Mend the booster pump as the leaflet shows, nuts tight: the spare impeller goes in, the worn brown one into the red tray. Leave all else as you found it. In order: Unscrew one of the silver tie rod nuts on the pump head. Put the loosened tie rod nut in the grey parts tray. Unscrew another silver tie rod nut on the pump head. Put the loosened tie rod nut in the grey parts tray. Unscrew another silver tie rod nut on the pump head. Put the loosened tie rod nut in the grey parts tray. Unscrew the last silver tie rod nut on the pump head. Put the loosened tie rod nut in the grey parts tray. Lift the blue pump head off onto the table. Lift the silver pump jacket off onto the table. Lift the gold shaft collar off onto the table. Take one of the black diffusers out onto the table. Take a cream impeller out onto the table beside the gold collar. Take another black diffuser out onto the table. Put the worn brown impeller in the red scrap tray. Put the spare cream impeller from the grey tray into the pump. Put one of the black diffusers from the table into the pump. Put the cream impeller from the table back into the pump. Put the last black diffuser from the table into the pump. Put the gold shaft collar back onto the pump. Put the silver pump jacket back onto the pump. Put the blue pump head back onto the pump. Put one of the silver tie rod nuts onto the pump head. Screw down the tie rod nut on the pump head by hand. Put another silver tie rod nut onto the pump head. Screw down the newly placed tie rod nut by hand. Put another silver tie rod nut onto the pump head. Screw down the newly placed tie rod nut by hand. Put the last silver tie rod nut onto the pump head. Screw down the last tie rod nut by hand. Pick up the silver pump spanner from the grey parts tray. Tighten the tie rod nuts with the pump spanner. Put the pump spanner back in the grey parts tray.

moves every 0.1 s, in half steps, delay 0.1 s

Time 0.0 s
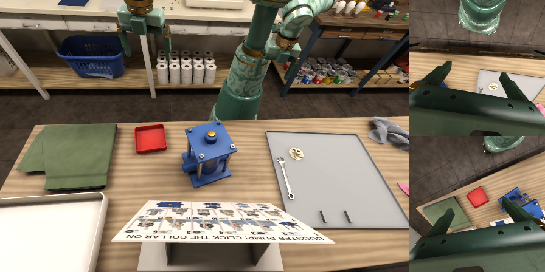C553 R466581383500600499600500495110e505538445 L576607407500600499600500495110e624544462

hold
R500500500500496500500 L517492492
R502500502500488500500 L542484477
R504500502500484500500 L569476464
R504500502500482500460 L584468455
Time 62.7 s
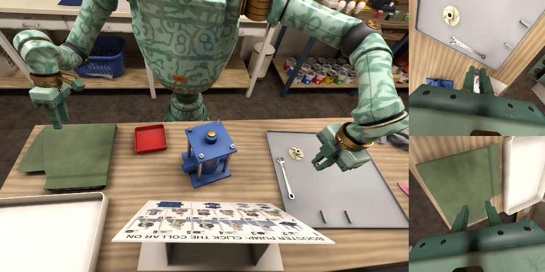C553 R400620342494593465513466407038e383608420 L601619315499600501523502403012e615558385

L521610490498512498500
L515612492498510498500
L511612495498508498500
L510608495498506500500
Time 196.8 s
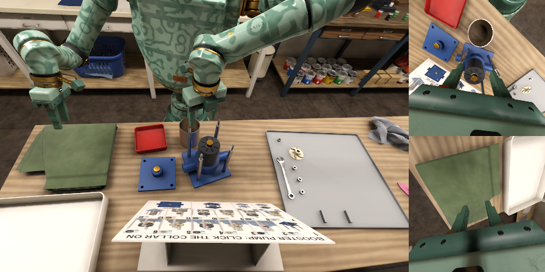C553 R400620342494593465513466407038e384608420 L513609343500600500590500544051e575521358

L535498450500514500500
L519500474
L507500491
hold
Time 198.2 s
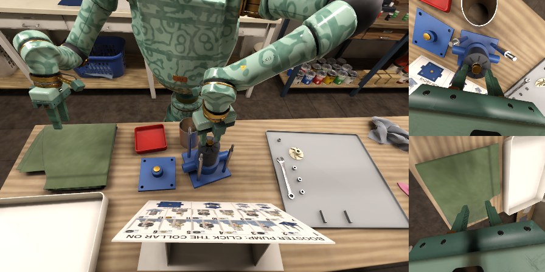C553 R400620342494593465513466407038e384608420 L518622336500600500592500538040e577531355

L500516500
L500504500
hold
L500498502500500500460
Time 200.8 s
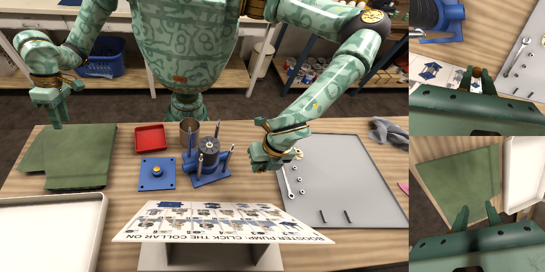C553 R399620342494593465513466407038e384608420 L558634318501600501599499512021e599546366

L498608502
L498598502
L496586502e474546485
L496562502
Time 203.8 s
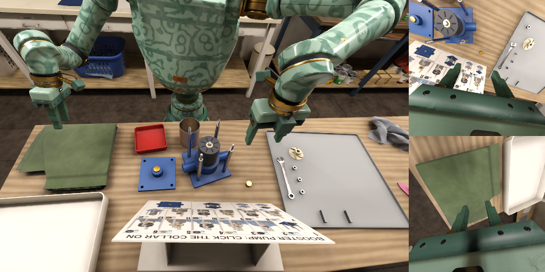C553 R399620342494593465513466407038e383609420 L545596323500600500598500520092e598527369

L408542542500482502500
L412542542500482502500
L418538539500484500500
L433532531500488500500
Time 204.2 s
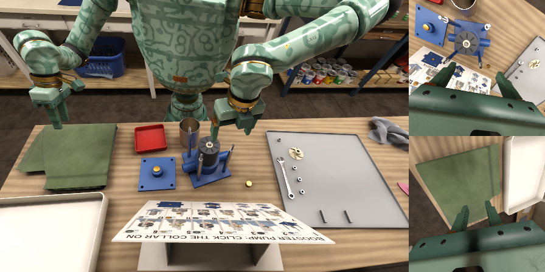C553 R400620342494593465513466407038e383608420 L526605332501600500594500533092e586527361

L454522521500492502500
L477510511
L492502505500498502500
hold
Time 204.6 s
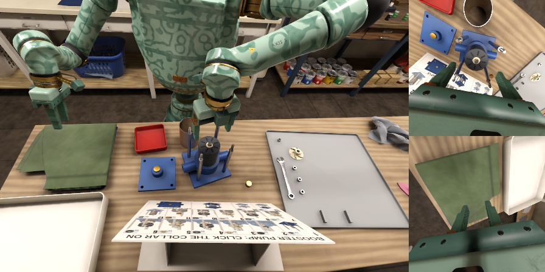C553 R399620342494593465513466407038e383609420 L518609336500600500593500538092e581527358

hold
hold
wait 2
L500528500
L500558500
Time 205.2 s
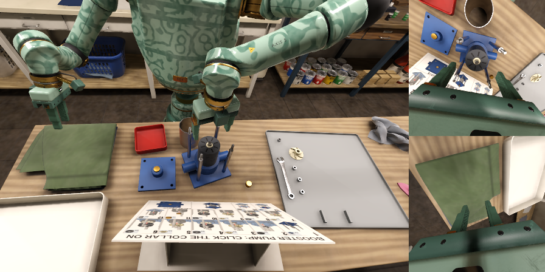C553 R399620342494593465513466407038e383609420 L518611336500600500592500538092e581528358

L500574500
L500574500
L500562502
L500542502
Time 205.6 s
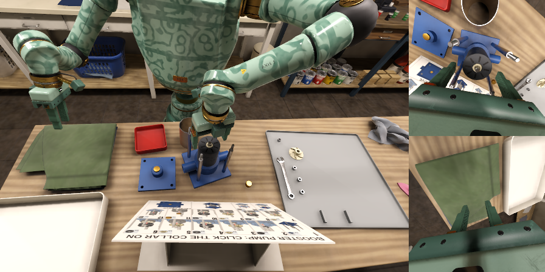C553 R399620342494593465513466407038e383609420 L517625336500600501592500538092e579537355

L500520502
L500506502
hold
L500500502500500500460
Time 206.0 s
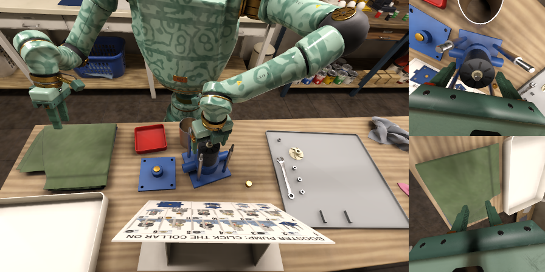C553 R399620342494593465513466407038e383609420 L517629336500600500592500538092e578539354

L500500500500500500460
L500498500500500500460
L500498500500500500490
L500498502500500500490
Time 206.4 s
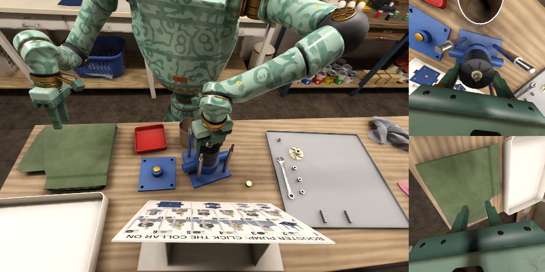C553 R399620342494593465513466407038e383609420 L517629336500600500592500538071e578539354

L500500502500500500490
hold
hold
L500498500
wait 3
L500486502
L500468502
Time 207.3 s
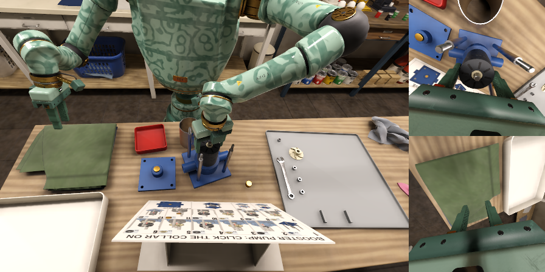C553 R399620342494593465513466407038e383609420 L517628336500600500592500538071e578539354

L500444500
L504424502
L522418514500504500500
L543426527500510500500
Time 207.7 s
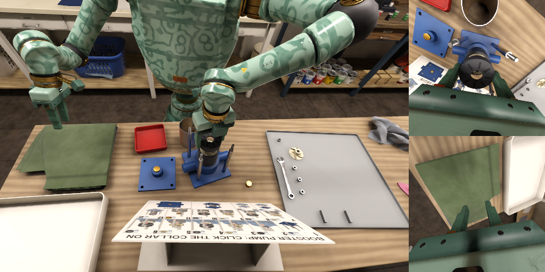C553 R399620342494593465513466407038e383609420 L518616336500600500593500538071e582530358

L569454545502516500500
L591484556502520498500
L597510562502522498500
L593526562502520500500
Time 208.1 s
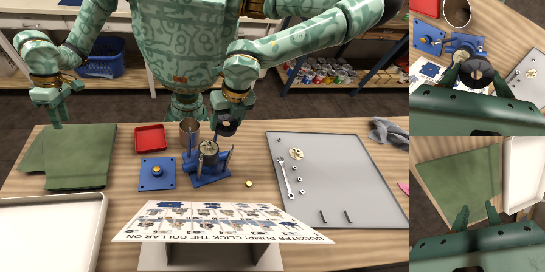C553 R400620342494593465513466407038e383609420 L533608346500600499596501526071e600529370

L580554554502518498500e579562562
Re502498500 L563582541502514498500e555580546
L548600531500510498500e534576531
L537608522500508500500e518562518
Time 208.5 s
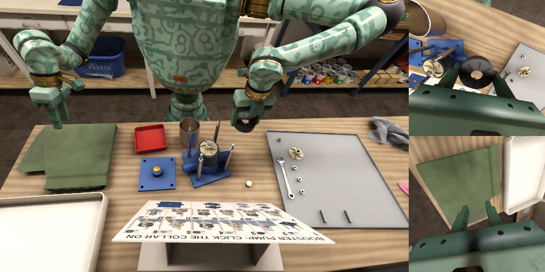C553 R400620342494593465513466407038e384608420 L549621355500600500599500515071e613544380

L522610514e502552500
L509612509e491560489
L502610504e484564486
L500600502498500500500
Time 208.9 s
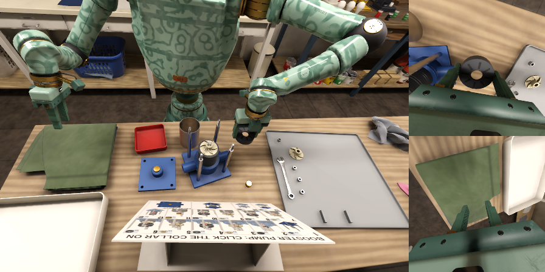C553 R400620342494593465513466407038e384608420 L553645358500600501599500512071e611556378

L500576500
L500550502498500500521
L500524500
hold
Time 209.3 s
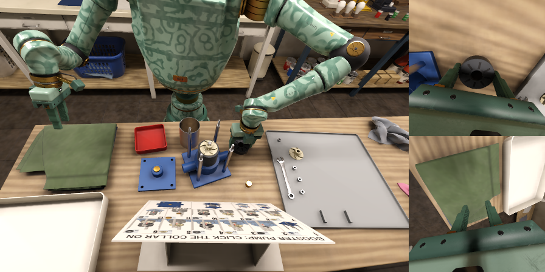C553 R400620342494593465513466407038e384608420 L553659358501600500599499512093e608563376

L500500500
hold
hold
L500466500
L500428500
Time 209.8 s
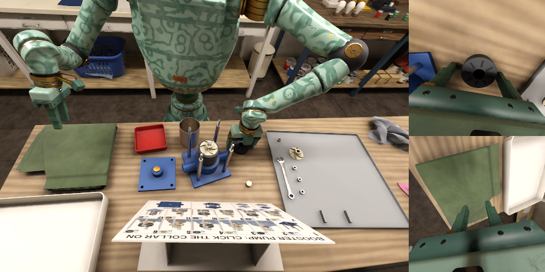C553 R400620342494593465513466407038e384608420 L553659358500600500599500512092e609561377

L498404500
L498394500
L496388498
L493388495502498500500
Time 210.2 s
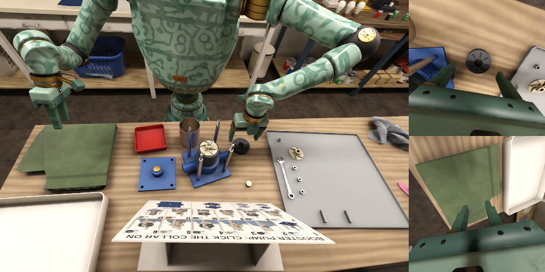C553 R399620342494593465513466407038e384608420 L552639358500600499599500512092e614552382

L485390490502496500500
L474394485502494500460e486448485
L453408473500490500460
L435428459500486500460
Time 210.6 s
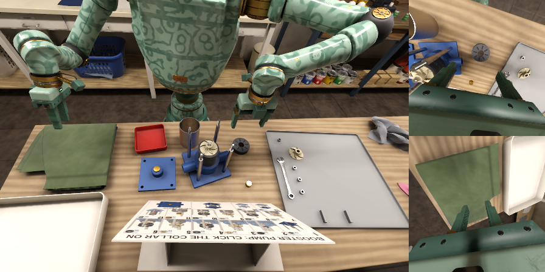C553 R400620342494593465513466407038e384608420 L549616355500600500599500515072e612542380

L418458449502482500482
L409482442502480498500
L409496444500480500500
L414498447498482500500
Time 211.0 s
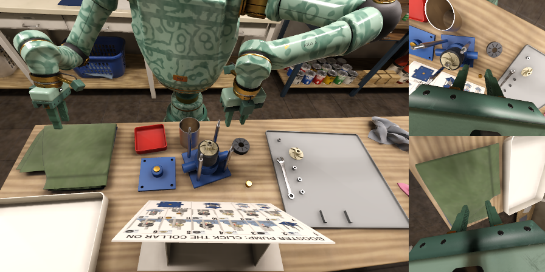C553 R399620342494593465513466407038e384608420 L531609344501600501596499528038e595536364

L431498457498484502500
L448498469498488502500
L472500483
hold
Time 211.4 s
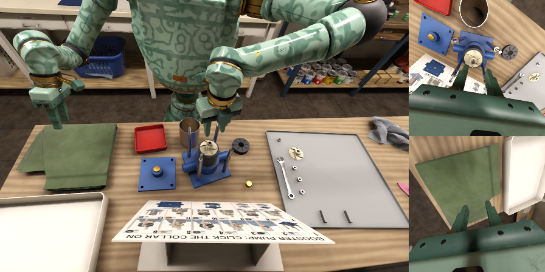C553 R399620342494593465513466407038e384608420 L518609336500600500593500538038e584535357

hold
hold
hold
hold
